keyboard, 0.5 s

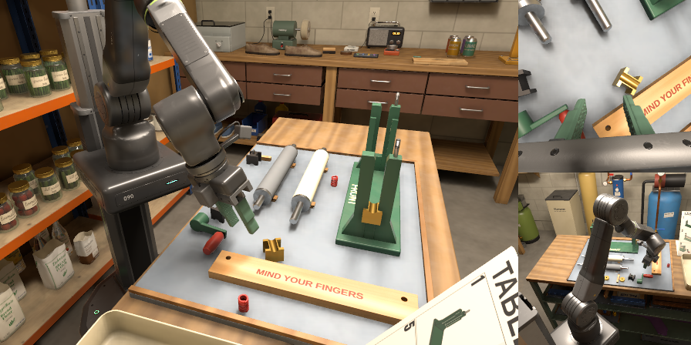R -37 390 538, 38 93 5, 67 -24 -71, 48. Base. Camera 468, -1 47 88, 100 1 0

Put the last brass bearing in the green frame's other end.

> d42 r3 s4 k11 q39 j15
